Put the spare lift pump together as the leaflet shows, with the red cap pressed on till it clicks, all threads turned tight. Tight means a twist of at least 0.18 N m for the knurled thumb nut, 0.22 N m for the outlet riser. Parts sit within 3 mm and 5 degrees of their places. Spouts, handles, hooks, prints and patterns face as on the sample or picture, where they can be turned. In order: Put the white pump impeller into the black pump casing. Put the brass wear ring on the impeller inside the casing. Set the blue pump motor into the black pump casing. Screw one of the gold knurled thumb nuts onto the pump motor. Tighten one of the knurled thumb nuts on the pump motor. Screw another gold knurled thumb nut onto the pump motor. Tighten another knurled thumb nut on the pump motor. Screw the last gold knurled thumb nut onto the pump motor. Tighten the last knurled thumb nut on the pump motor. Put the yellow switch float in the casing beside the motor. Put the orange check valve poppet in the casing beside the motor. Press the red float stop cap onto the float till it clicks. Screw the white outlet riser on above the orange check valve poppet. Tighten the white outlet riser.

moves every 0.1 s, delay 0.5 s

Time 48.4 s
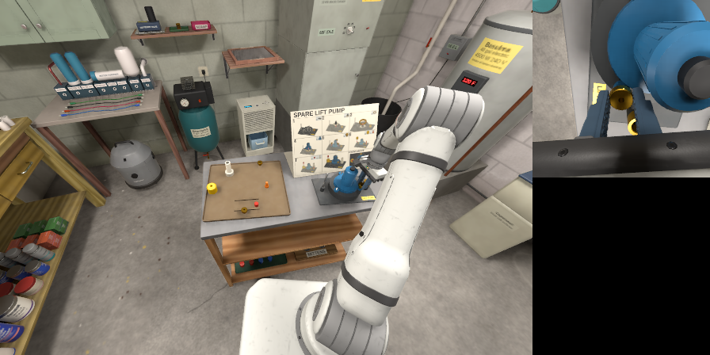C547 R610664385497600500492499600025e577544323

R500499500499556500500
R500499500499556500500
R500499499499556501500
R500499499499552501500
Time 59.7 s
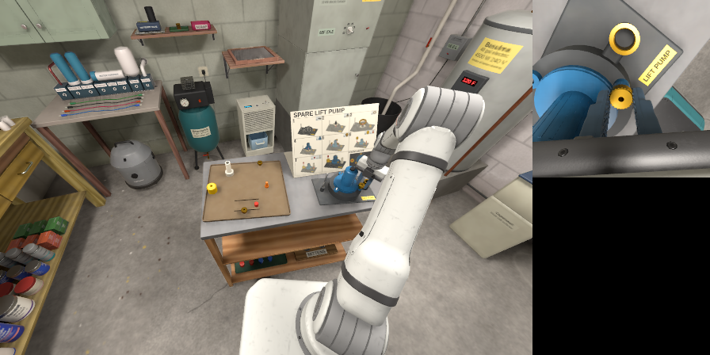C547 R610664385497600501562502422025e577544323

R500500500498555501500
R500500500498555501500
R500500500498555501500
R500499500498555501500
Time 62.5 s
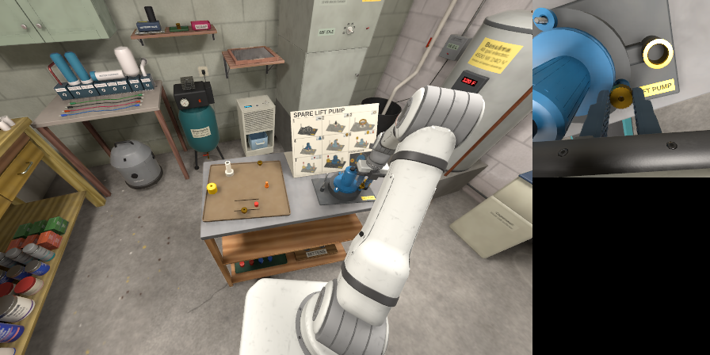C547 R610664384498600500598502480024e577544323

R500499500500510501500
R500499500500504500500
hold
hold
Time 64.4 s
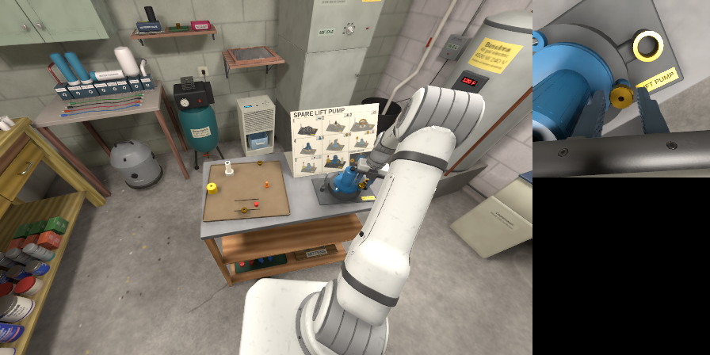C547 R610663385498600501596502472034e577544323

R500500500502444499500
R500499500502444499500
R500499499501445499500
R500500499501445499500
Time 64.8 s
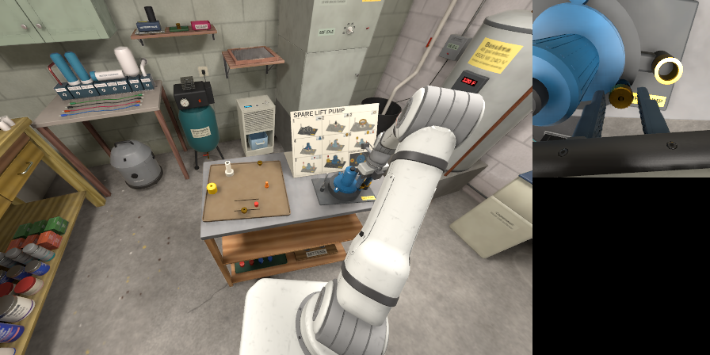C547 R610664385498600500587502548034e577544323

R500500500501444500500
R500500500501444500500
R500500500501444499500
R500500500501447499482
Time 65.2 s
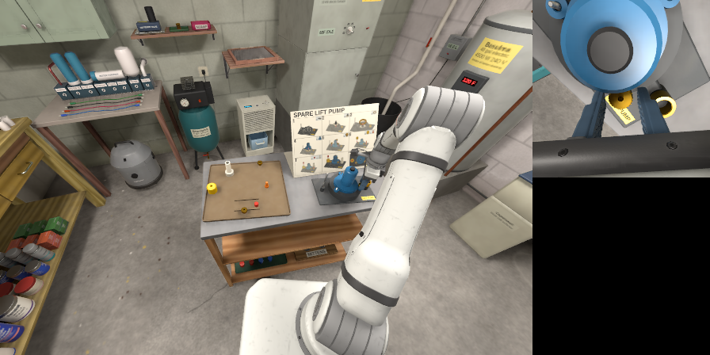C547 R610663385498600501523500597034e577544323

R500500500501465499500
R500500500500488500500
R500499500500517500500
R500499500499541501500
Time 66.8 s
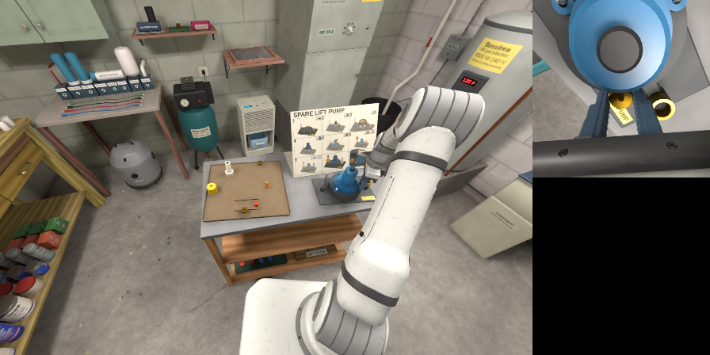C547 R610664385497600501555501583025e577544323

R500500499499533500500
R500500500499513500500
hold
hold
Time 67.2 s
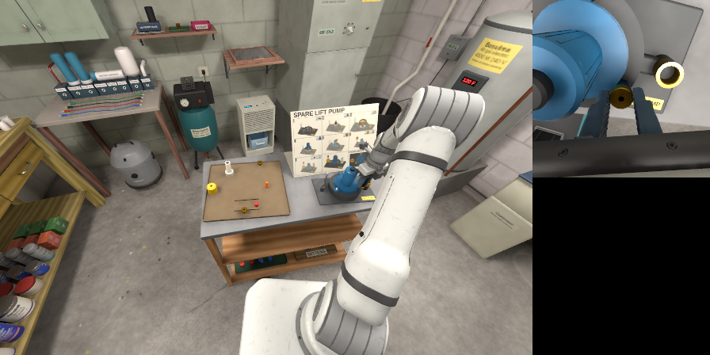C547 R610664385498600500598502518026e577544323

hold
hold
hold
hold
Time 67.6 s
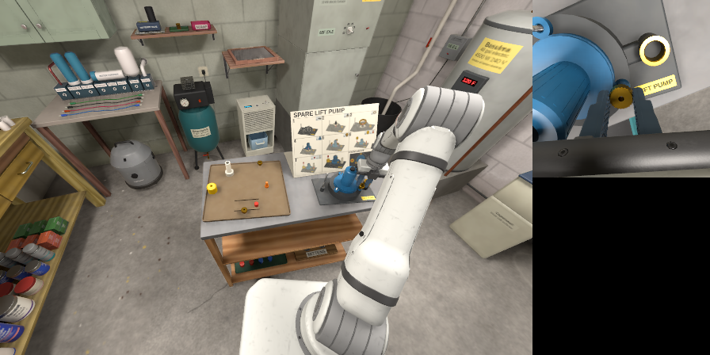C547 R610664385498600500598502480025e577544323

hold
R500500500500508500500
R500500500500514500500
R499500500500512500500
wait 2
R499500499500501501510
R499500499500501501509
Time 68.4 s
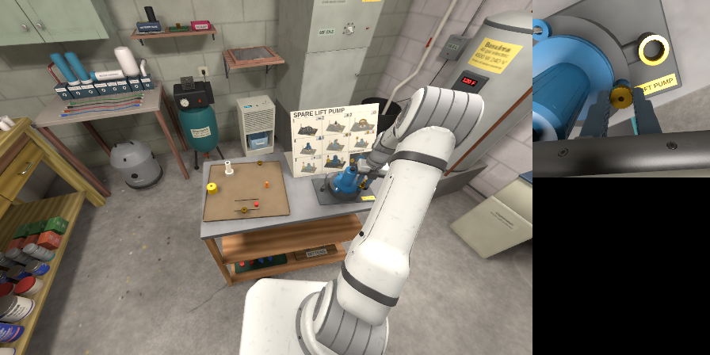C547 R610664385498600500596502473025e577544323

hold
R500500500
R500500500500496500500
R500500500501477500500
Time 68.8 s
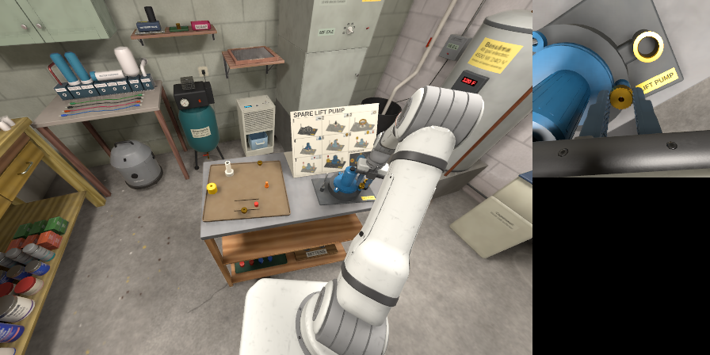C547 R610664385498600500594502466025e576544323

R500500500501456499500
R501499500501446499500
R500500500501444500500
R500500500501444500500
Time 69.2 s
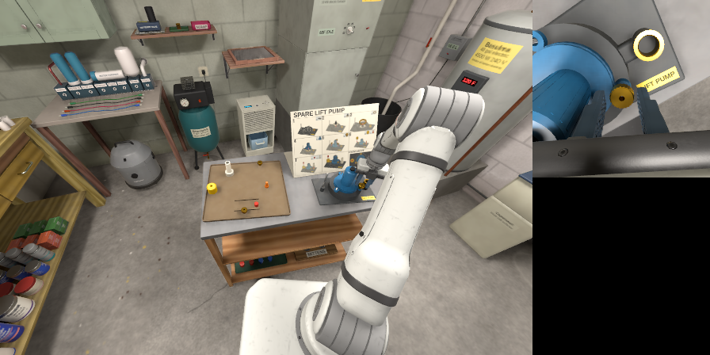C547 R610664385497600500594503466034e577544323

R500500500502444499500
R500499500502444499500
R500499499501445499500
R500500500501445499500
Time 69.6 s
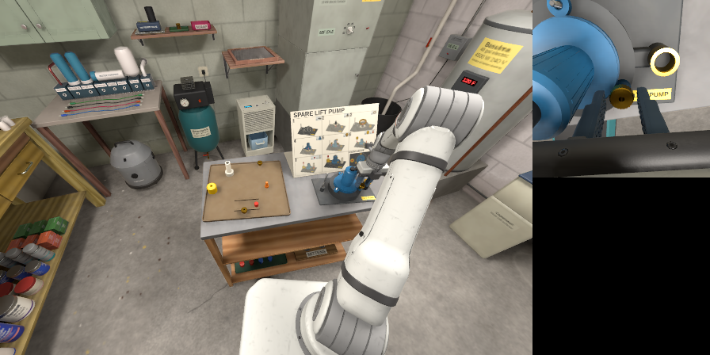C547 R610664385498600500596502529034e577544323

R500500500501444500500
R500500500501444500500
R500500500501444499500
R500500500501444499500
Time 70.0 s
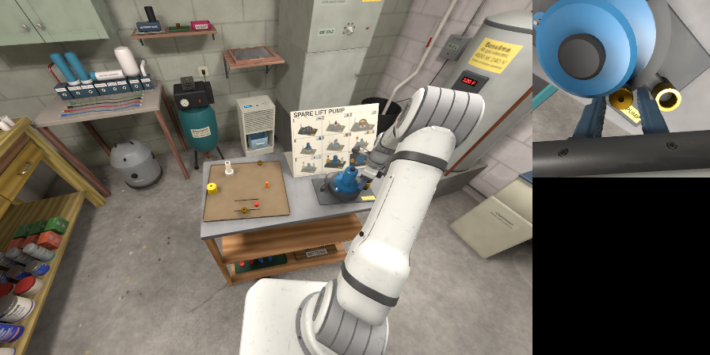C547 R610664385498600501543500590034e577544323

R500500500501444499500
R500500500501444500500
R500497499501448500500
R500487498501467499500
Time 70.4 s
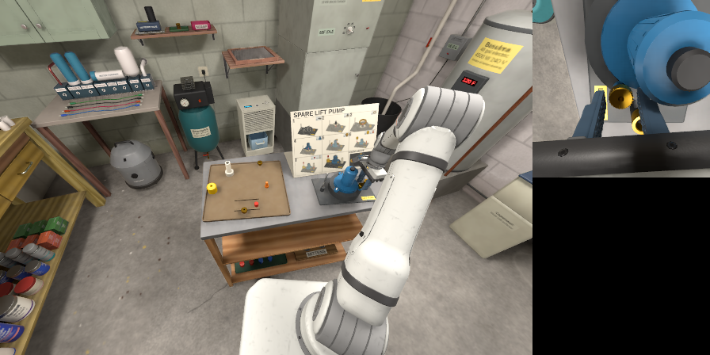C547 R610664385497600501462498593034e577544323

R499476495
R494465487500497500500
R490459479500496500512
R480458480500493500500
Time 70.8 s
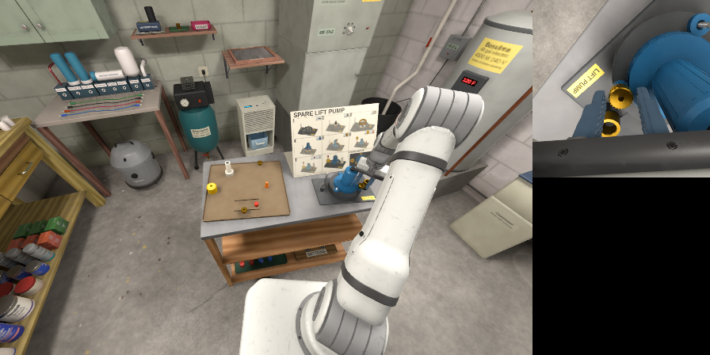C547 R610664385497600500410497544034e577544323

R470462487499489500500
R461470499499485500500
R456478507499483500500
R454487513499482500500
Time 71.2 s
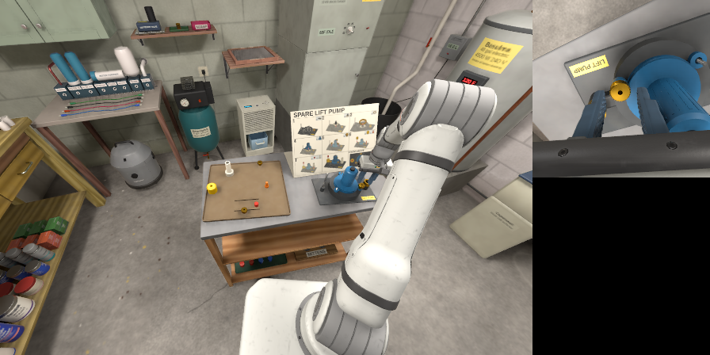C547 R608652381498600501401498514034e572535314

R454493518500482500500
R454497521500482500500
R454500523500482500500
R455502525500482500500
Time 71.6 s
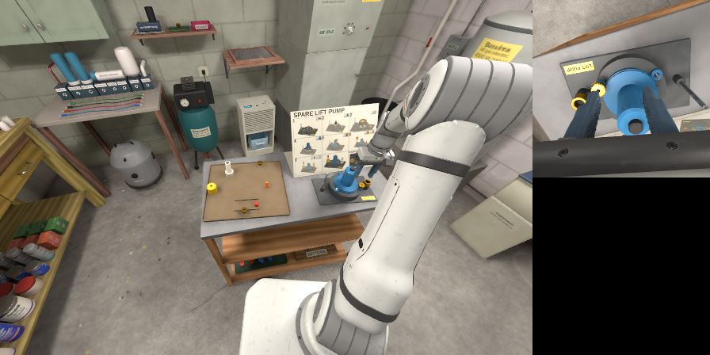C547 R594637377498600500400498496046e562527307

R455505526500482500500
R455506527500482501500
R455507527500483501500
R457508527501483500500
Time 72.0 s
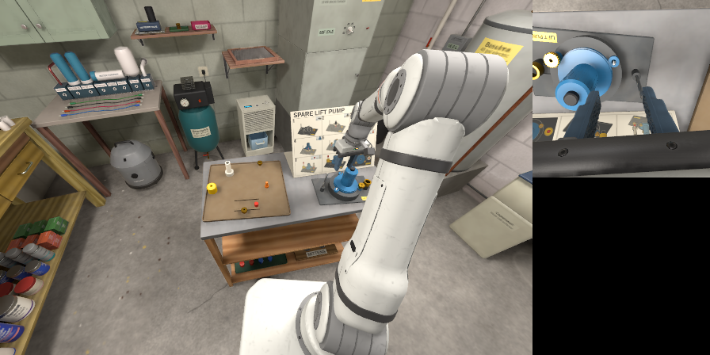C547 R575635385499600499405499469046e554528311

R458509527501483500500
R458509527501483500500
R459510526500484500500
R460510525500484500500
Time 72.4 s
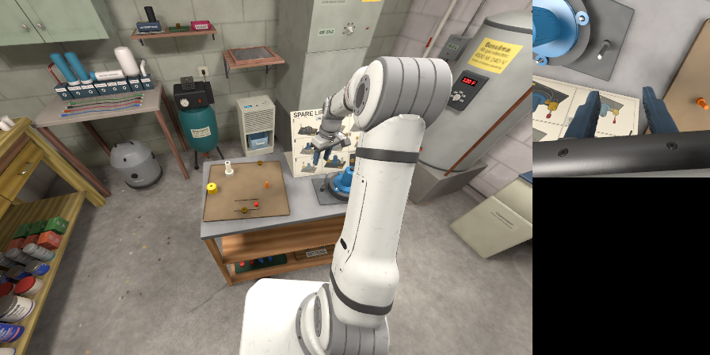C547 R555637397499600498417498445046e546533319

R461511525501484501500
R462512525501485501500
R463513524501486500500
R464514523501486500500
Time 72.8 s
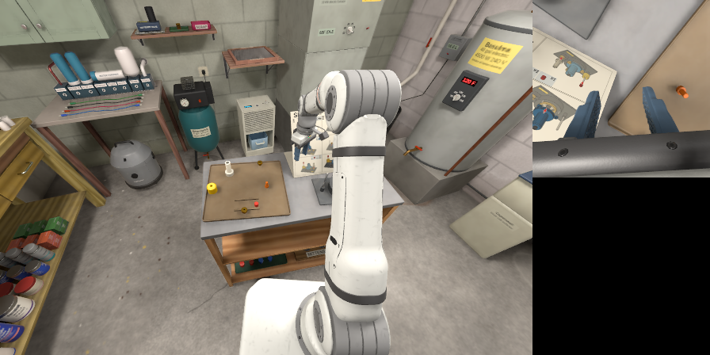C547 R539640408500600499431499427046e540538326

R465515522500486500500
R467517521500487500500
R468519520501488500500
R472522518501489500500
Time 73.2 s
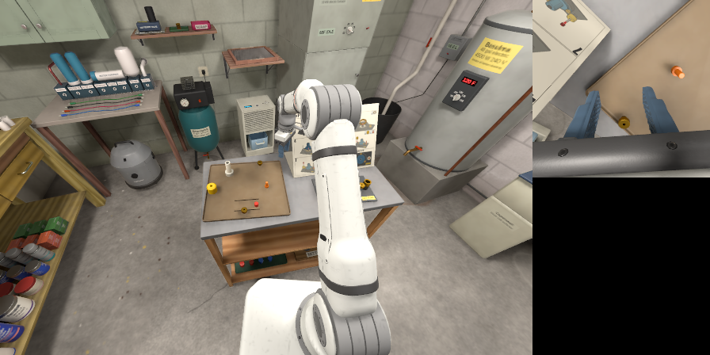C547 R521646420500600499452499412046e530551338

R476525515501490500500
R484526511500493501500
R490523506500496501500
R496514502
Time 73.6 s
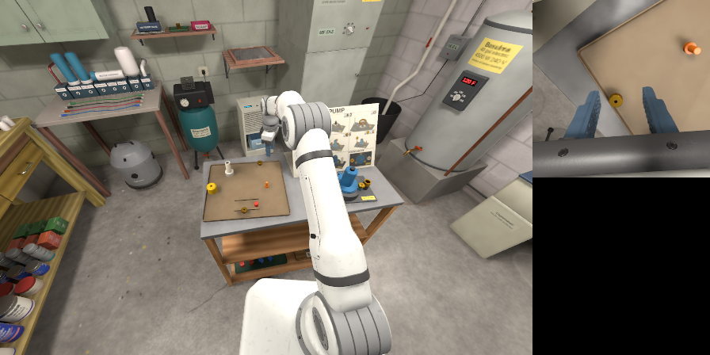C547 R508652429501600499469499405046e524562344

hold
hold
hold
hold
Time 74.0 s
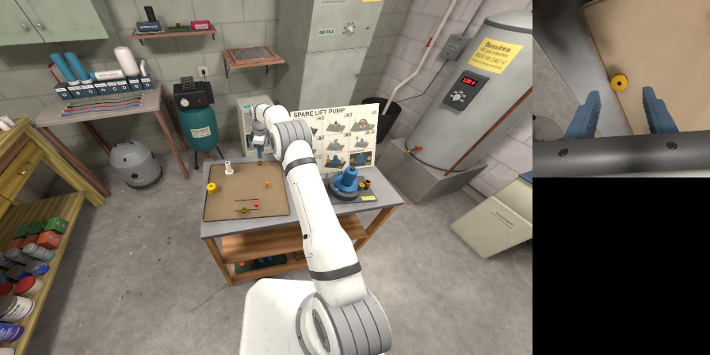C547 R498662436501600499483499401046e519576350

hold
R500506500
R500514500
R500518500
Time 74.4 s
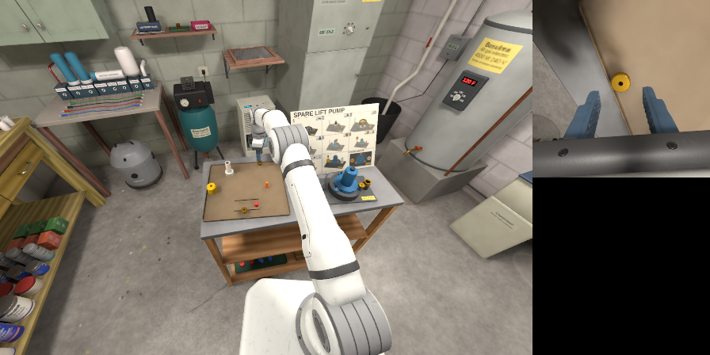C547 R496666436500600499484499401046e518579351

R500518500
R500517500
R500514500
R500507500
hold
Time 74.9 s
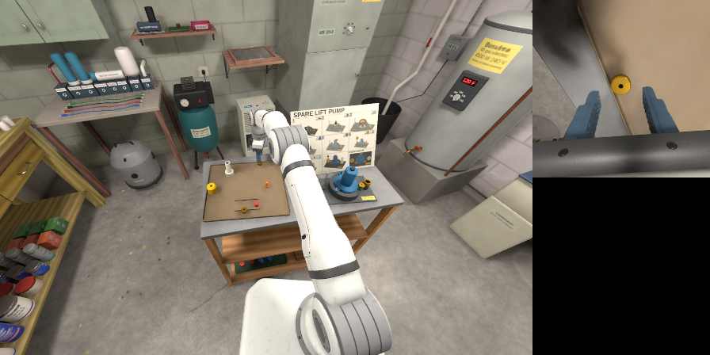C547 R496670436500600499484499401046e518581352

R500500500
R500500500500500500473
hold
hold
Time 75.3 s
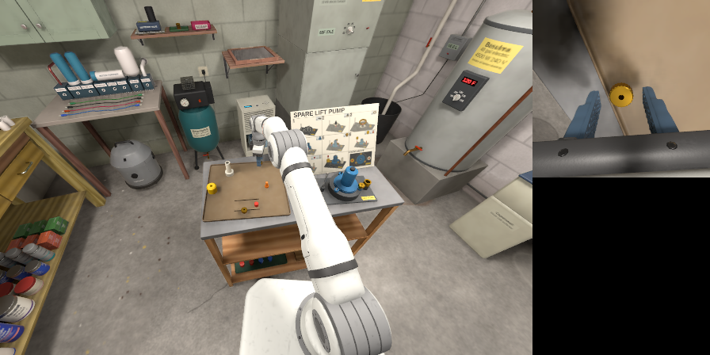C547 R496676436500600499484499401046e517584353

hold
hold
hold
R500495498
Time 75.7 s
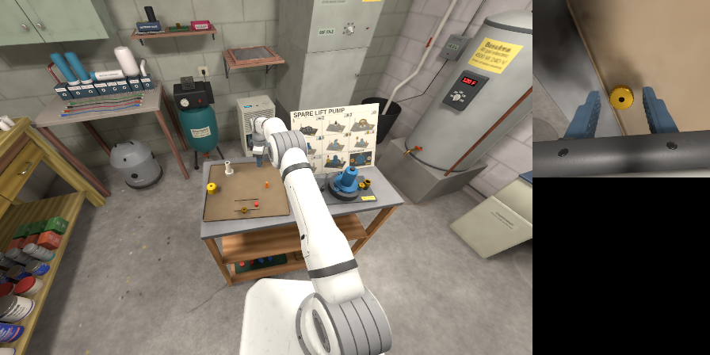C547 R496676436500600499484499401037e517585353

R500488494
R503480485500499500500
R509474472500496500500
R518473464500493500500
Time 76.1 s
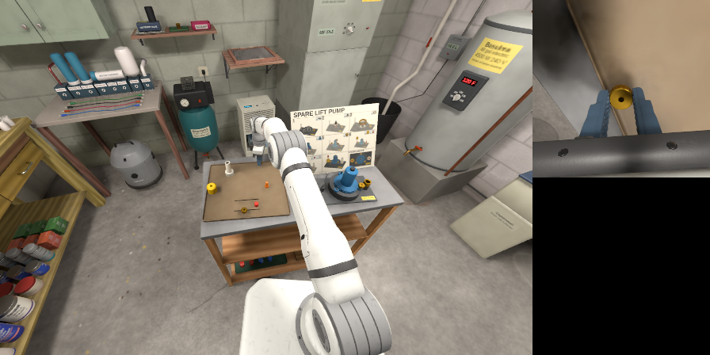C547 R496676437500600499484499401025e517585353

R529475465500490500500
R538480471500487500500
R543484477499485499500
R547487482499484499500
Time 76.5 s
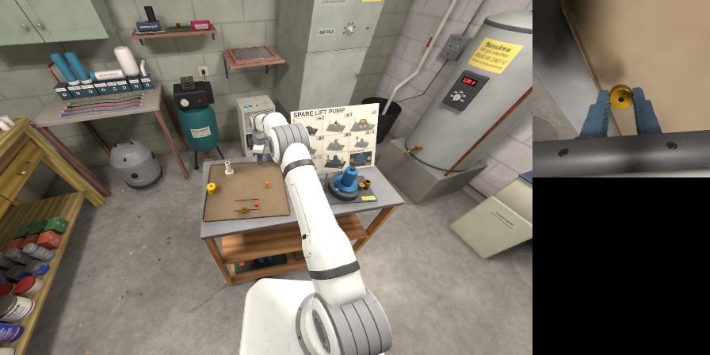C547 R498669430500600499487499401025e519572348

R549489486500484500500
R551492490500483500500
R552494492500483500500
R552496494500483499500
